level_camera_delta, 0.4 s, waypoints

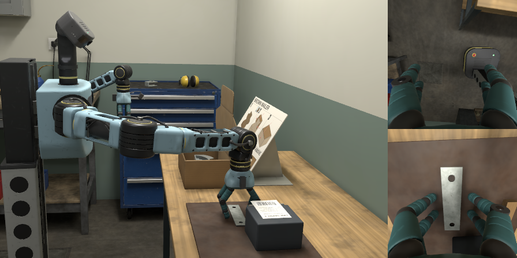R 144 515 1132, 0 100 0, 100 0 10, 55, tips 18 -36 132, 19 36 132, -19 37 131, -19 -36 131. L -311 401 1836, 0 100 0, 23 0 -97, 112, tips 19 66 131, 19 -66 131, -19 -66 131, -19 66 131. Base. Camera 538, 1 23 97, 100 -3 0

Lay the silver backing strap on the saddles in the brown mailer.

R500501500500500500466t500512498i500485497m500482497r500515497 L500500500 B500500500
